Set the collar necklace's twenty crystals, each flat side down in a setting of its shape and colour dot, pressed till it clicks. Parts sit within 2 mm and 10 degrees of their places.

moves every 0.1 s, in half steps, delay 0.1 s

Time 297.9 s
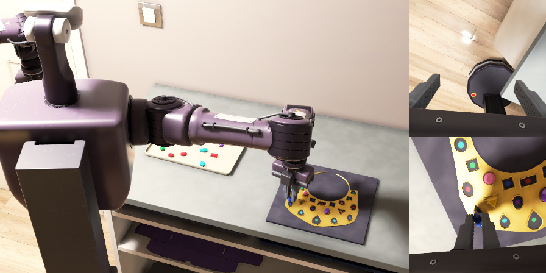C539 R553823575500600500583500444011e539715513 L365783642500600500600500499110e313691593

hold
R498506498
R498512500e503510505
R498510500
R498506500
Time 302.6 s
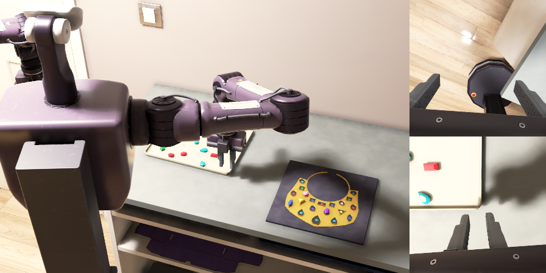C539 R505819610500600500596500470023e543726552 L365783642500600500600500499110e313691593

R439512544502486500500
R453518532502488500500
R467520522500490500500
R478518511500494500500
R487514506502496500500
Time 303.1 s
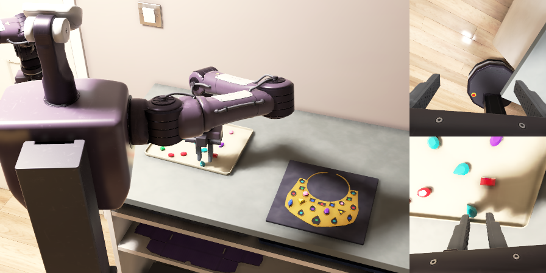C539 R490823621500600500598500482023e537729571 L365783642500600500600500500110e313691593

hold
hold
R500498498500500500500
hold
hold
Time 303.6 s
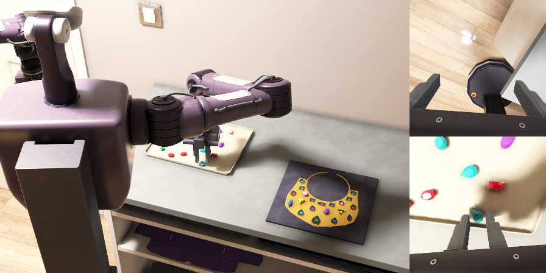C539 R488825622500600500599500484023e536730573 L365783642500600500600500500110e313691593

R500506500500498500500
R500512500
R500512498500498500500
R498506498
R498502498
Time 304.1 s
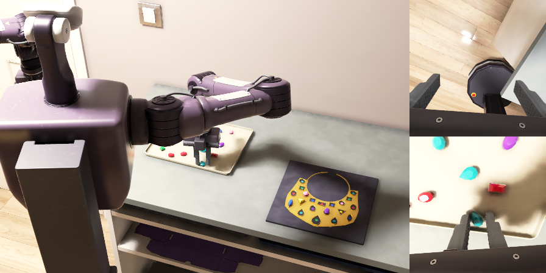C539 R488828623500600500599500485023e536731573 L365783642500600500600500500110e313691593

hold
hold
R498498498500500500477
hold
hold
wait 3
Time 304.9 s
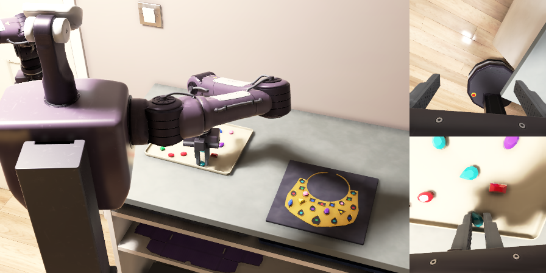C539 R488828623500600500599500485016e536731574 L365783642500600500600500499110e313691593

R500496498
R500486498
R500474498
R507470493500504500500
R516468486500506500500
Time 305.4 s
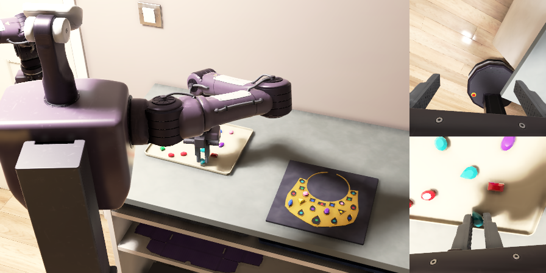C539 R489824623500600500599500485016e536730573 L365783642500600500600500499110e313691593

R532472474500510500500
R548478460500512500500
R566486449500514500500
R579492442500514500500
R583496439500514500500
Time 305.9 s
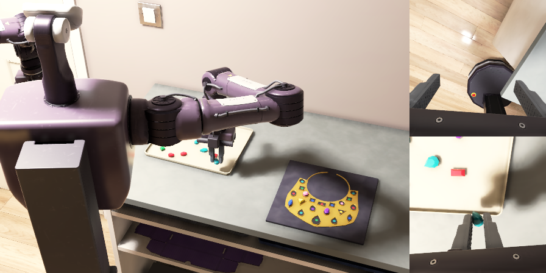C539 R502819613500600500597500474016e542726559 L365783642500600500600500499110e313691593

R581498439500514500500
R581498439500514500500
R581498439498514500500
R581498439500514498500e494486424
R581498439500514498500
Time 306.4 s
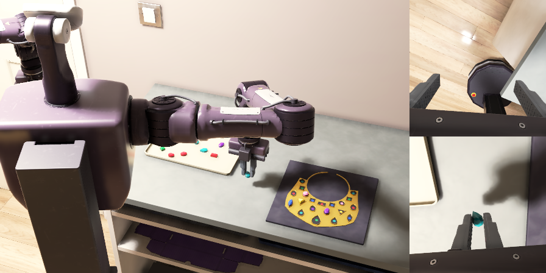C539 R525818596500600500592500461016e544721533 L365783642500600500600500499110e313691593

R581498439500514500500
R582498437500514500500
R581498439500514500500
R581498439500514500500e486492460
R583498439500514498500e487496466
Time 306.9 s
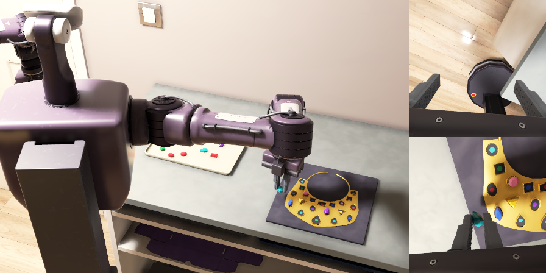C539 R549818580500600500586500449016e540716515 L365783642500600500600500499110e313691593

R581500439500516498500e489494476
R581500439500514500500e492492485
R579502440500514500500e495494491
R570506447500514498500e498498498
R559510454500514498500e502504502
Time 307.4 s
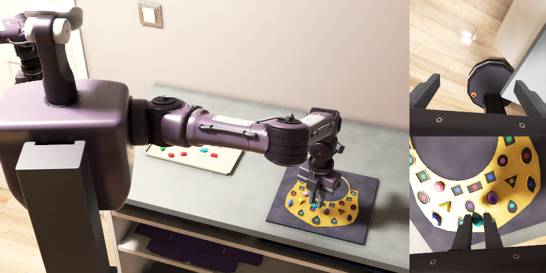C539 R572819564500600500578500437016e537714508 L365783642500600500600500499110e313691593

R545510464500512498500
R532512474500512500500
R518512484500508500500
R509508493500504498500
R503502494
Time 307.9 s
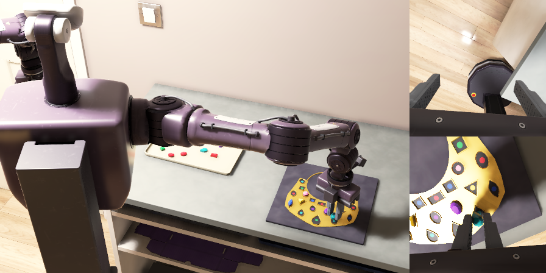C539 R582823557500600500572500430016e538715509 L365783642500600500600500499110e313691593

R499498496500502500500
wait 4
R498498500
hold
hold
hold
R498506498500498500500
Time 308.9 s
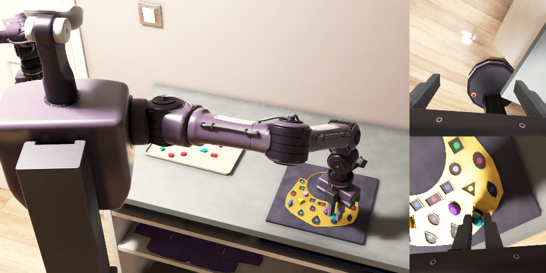C539 R582823556500600500571500429016e538715510 L365783642500600500600500499110e313691593

R501512496
R500510498
R498506498
R498504498
R498504498
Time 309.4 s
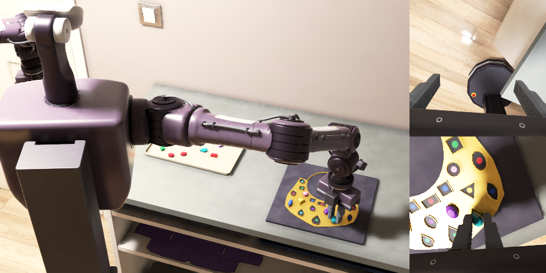C539 R582826556500600500571500430016e538716511 L365783642500600500600500499110e313691593

R498506500
R498512500
R498516498
R498518498
R498518498
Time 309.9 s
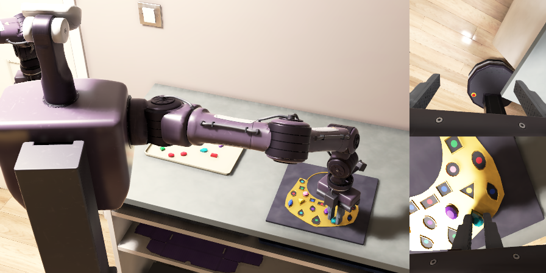C539 R582826556500600500571500430016e539716512 L365783642500600500600500499110e313691593

hold
R498510498
R498504498
R498498498
R498494498
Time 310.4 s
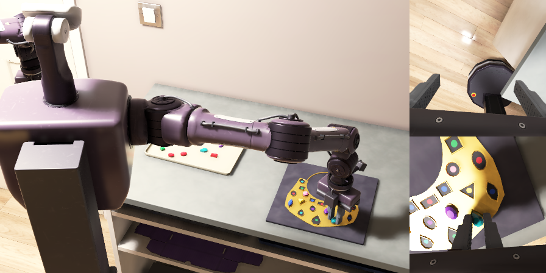C539 R582826556500600500571500430016e539716512 L365783642500600500600500500110e313691593

R498492498
hold
hold
R496496499
hold
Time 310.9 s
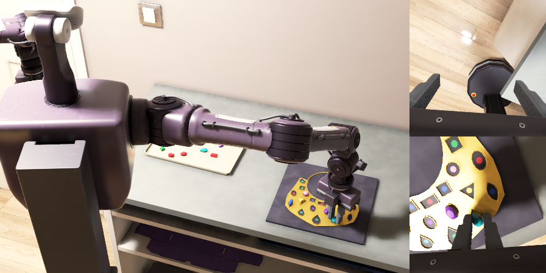C539 R582826556500600499571500430016e538715511 L365783642500600500600500500110e313691593

R498498500
R498502498
R498502498502500500510
R498500498500500500505
R498498498500500500500
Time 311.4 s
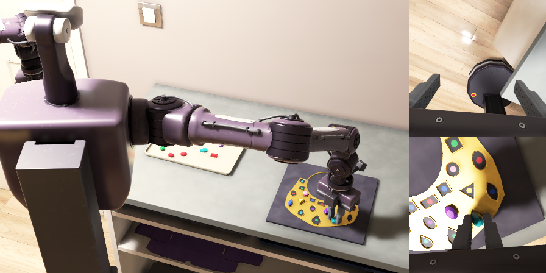C539 R582826556500600500571500430016e538715511 L365783642500600500600500499110e313691593

hold
R498494498
R498484498e497504492
R494474501
R487472508500504500500
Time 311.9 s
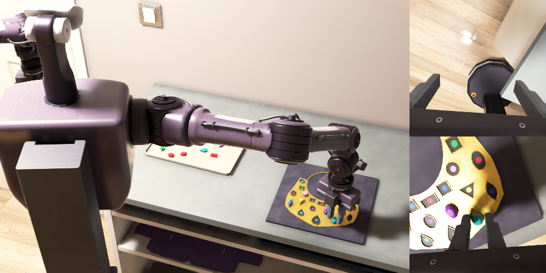C539 R582825556500600500571500430021e538716510 L365783642500600500600500499110e313691593

R478476515500508500507
R464480529500510500500
R449484543500512500500
R435490558500512500500
R426494564500512500500
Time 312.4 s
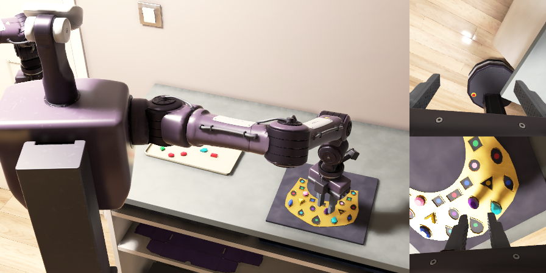C539 R575819563500600500566500425028e537715508 L365783642500600500600500499110e313691593

R422496566500514500500e512514528
R422496566500514500500e514520532
R424498566500514500500
R422498566500512502500
R422498566500512502500
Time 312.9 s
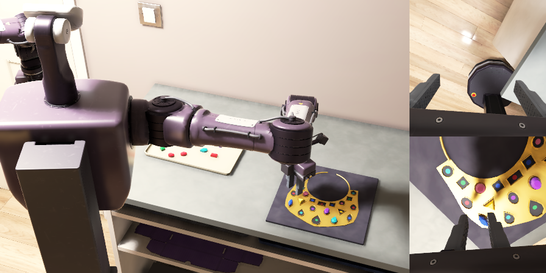C539 R554818582501600500556500417028e540719516 L365783642500600500600500499110e313691593

R424498566500514500500
R424498566502514500500
R422498566502512500500
R422498566500512500500
R424498566500514500500
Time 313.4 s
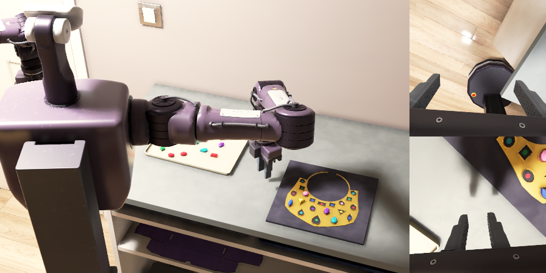C539 R533818600500600500545500411028e544721533 L365783642500600500600500499110e313691593

R424498566500514500500
R424498566500514500500
R424498566500512500500e484506597
R424500566500512500500
R422502566502514500500
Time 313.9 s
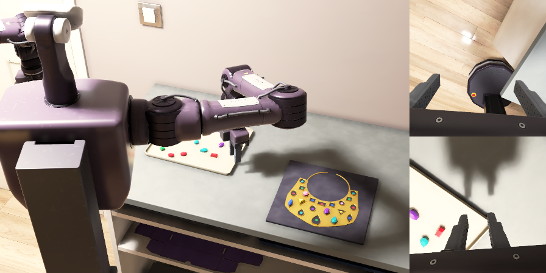C539 R512819619500600500533500406028e542725557 L365783642500600500600500499110e313691593

R425506560500514500500
R436510554500512500500
R447516543502512500500
R461518533502512500500
R473516522500510500500
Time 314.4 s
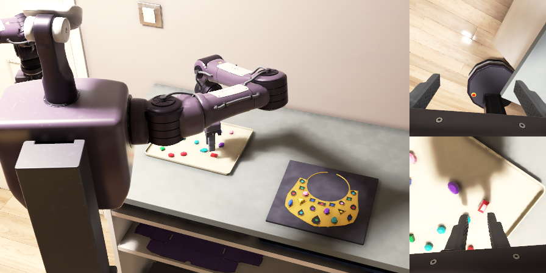C539 R494821636500600500521500402028e533728579 L365783642500600500600500500110e313691593

R484516512500506500500
R491512505502504500500
hold
hold
R500498498
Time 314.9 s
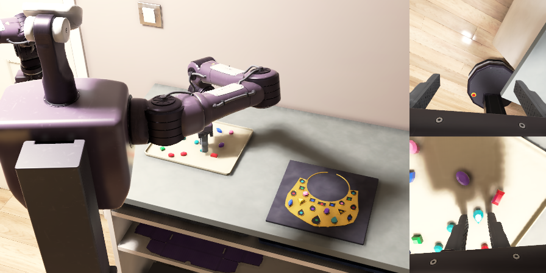C539 R489825639500600500515500401028e530730583 L365783642500600500600500499110e313691593

hold
hold
R500506498
R501512496
R499512496
R498508498
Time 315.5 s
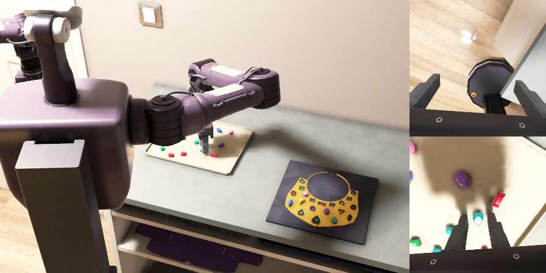C539 R490827639500600500515500401028e530731583 L365783642500600500600500500110e313691593

hold
hold
R498498498500498500472
hold
hold
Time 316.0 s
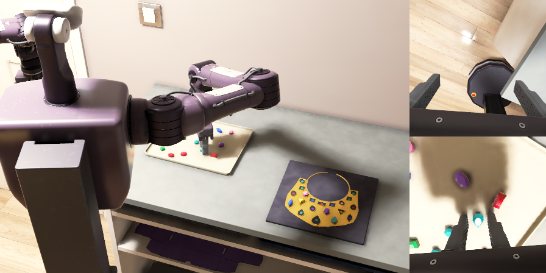C539 R490828639500600500516500401028e530731584 L365783642500600500600500499110e313691593

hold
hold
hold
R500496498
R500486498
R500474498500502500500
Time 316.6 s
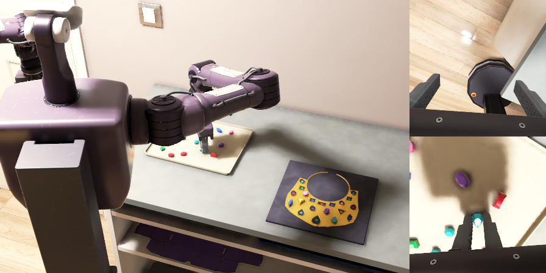C539 R490828639500600500516500401015e530731584 L365783642500600500600500499110e313691593

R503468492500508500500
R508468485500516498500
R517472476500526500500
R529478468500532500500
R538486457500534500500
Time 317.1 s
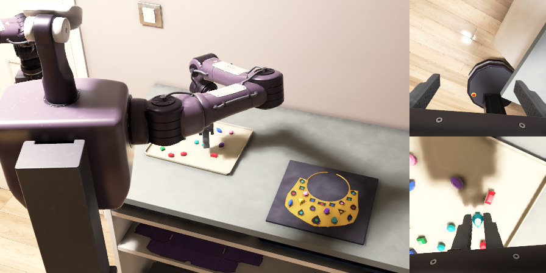C539 R493820636500600500500500400015e534728577 L365783642500600500600500499110e313691593

R543492450500536500500
R546494446500536500500
R548496446498536500500
R548498446498536500500
R546500448500536500500
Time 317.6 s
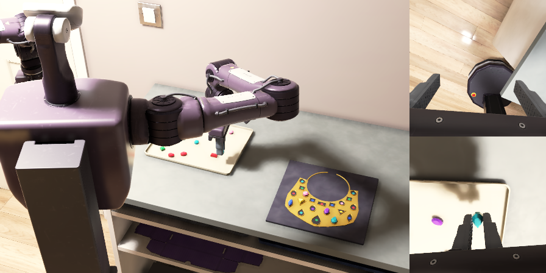C539 R504818624500600500470500405015e540727564 L365783642500600500600500499110e313691593

R546500448500536500500
R546498446500534500500
R546498446500534500500
R546498448500536500500
R546498448500536500500
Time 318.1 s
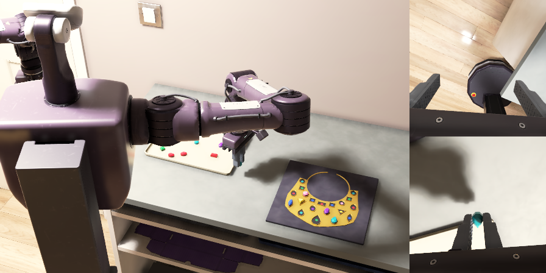C539 R518818610500600500439500420015e544723546 L365783642500600500600500499110e313691593

R546498446500536500500
R546498446500536500500e498492443
R546498446500534500500e496498445
R544498448500534500500
R546498448500536500500
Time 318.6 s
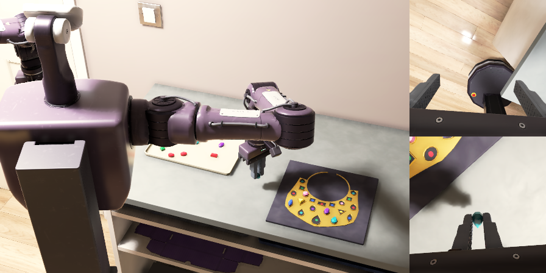C539 R531818595500600500416500446015e543720528 L365783642500600500600500499110e313691593

R546500446500536500500
R546498446500536498500
R546498446500536498500
R546498448500536500500
R546500448500534500500
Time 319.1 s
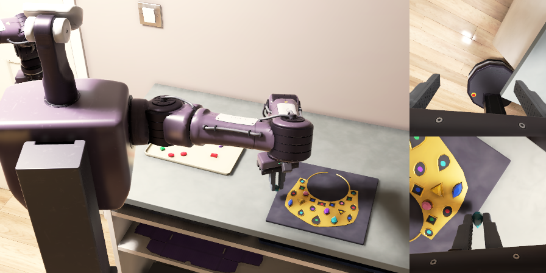C539 R544818581500600500402500478015e540717514 L365783642500600500600500499110e313691593

R546504448500534500500
R541506453500536500500e489500476
R534508460500536500500e492508485
R524512471500532498500
R517512478500528498500
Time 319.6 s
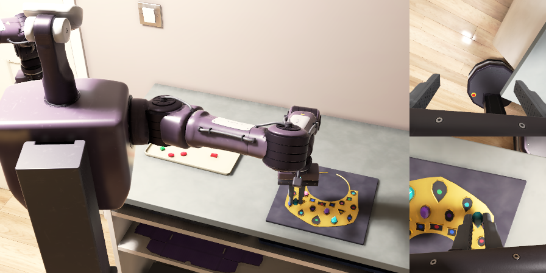C539 R556820568500600500401500512015e536716506 L365783642500600500600500499110e313691593

R510510485500522500500
R503508490500514500500
R501504494
hold
hold
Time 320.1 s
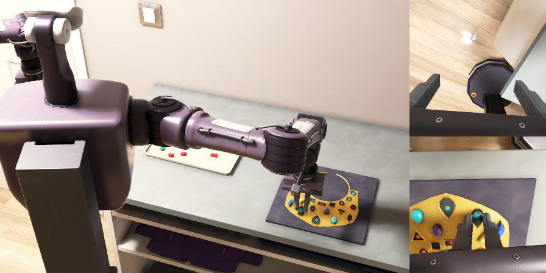C539 R559823565500600500404500529015e535717505 L365783642500600500600500499110e313691593

R498498500500500500500
R498500500
R498506500
R498510500
R498510500
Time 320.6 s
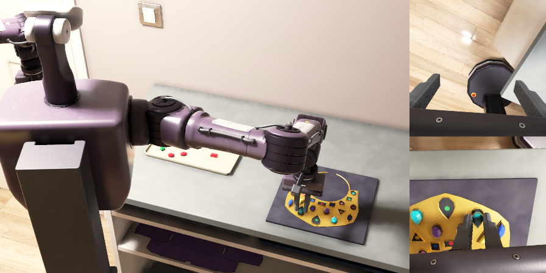C539 R559824565500600500404500529015e536717505 L365783642500600500600500500110e313691593

R498506498
R498504498
R498504498
R498508498
R498510498
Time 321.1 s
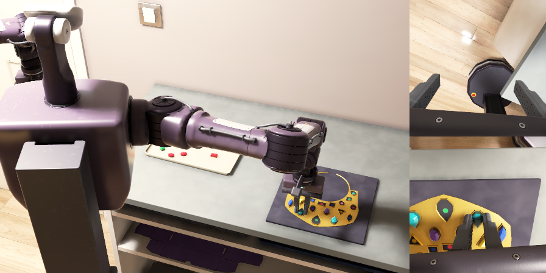C539 R559826565500600500404500529015e536717506 L365783642500600500600500499110e313691593

R498514498
R498518498
hold
hold
R498510498
R498502498
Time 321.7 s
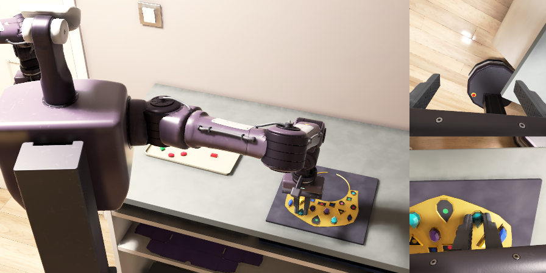C539 R559827565501600500404501529015e537717507 L365783642500600500600500499110e314691593

R498496498
R498492500
hold
hold
hold
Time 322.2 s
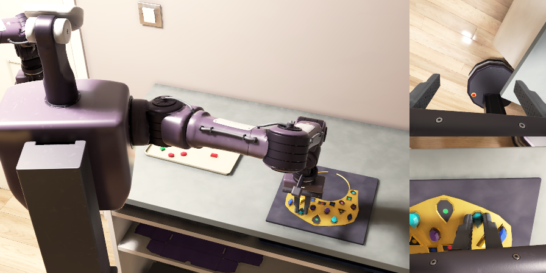C539 R559826565500600500404500529015e536717506 L365783642500600500600500500110e313691593

R498496498
hold
hold
R498500498
R498502498500502500510
R498500498500502500505
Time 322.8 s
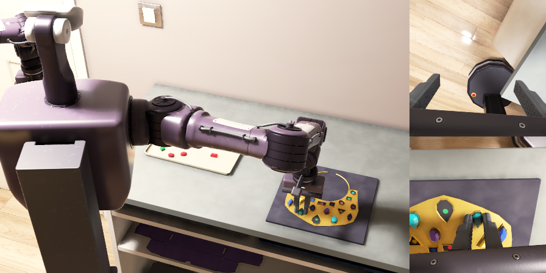C539 R559826565500600500404500529015e536717506 L365783642500600500600500499110e313691593

hold
R498498498
R498496498
R498486498
R496476499
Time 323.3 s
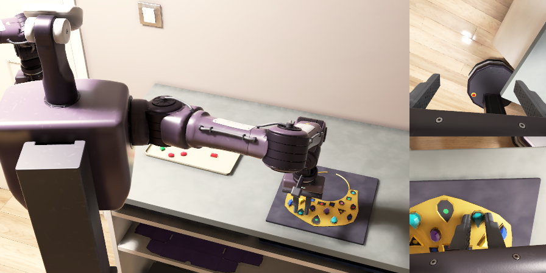C539 R559826565500600500405500530020e536717506 L365783642500600500600500499110e313691593

R491472507500498500500e497502492
R482474516500496500506
R468480530500496500500
R453484544500494500500
R441488560500494500500
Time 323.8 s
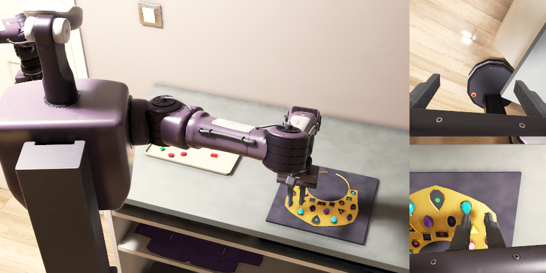C539 R554820570500600500404500527020e536717506 L365783642500600500600500500110e313691593

R432492569500496500500
R427496573500496500500
R427498573500494500500
R427498571500494500500
R427498573500494500500
